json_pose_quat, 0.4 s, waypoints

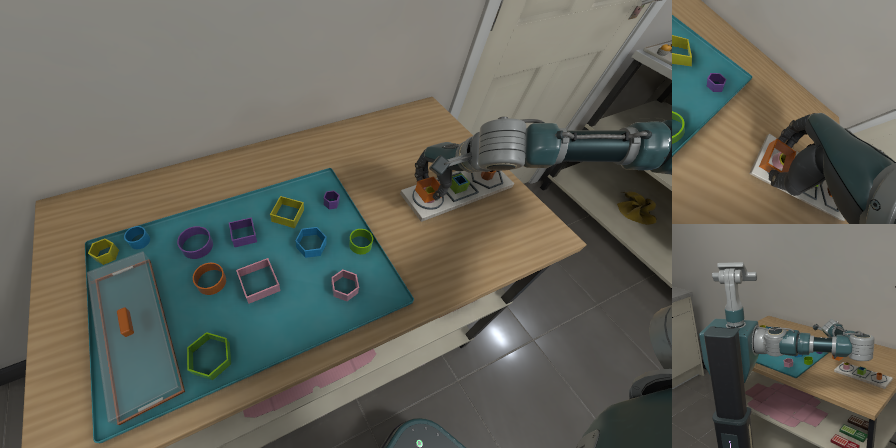R 456 -403 927, 0 0 -100, 89 -45 0, 39, tips 15 19 124, 24 73 125, 6 73 125, -10 42 56, -22 42 51. Base. Camera 289 151 1493, 36 -47 -80, -77 -64 3
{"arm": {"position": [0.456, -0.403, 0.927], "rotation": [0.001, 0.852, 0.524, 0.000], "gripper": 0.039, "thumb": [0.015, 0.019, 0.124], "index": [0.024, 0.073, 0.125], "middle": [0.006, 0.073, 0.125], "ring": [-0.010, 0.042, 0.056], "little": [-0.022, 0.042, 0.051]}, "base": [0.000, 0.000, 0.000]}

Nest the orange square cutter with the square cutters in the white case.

{"arm": {"position": [0.428, -0.526, 0.916], "rotation": [0.005, 0.845, 0.535, 0.002], "gripper": 0.024, "thumb": [0.016, 0.030, 0.122], "index": [0.023, 0.067, 0.124], "middle": [0.006, 0.067, 0.124], "little": [-0.022, 0.041, 0.052]}}
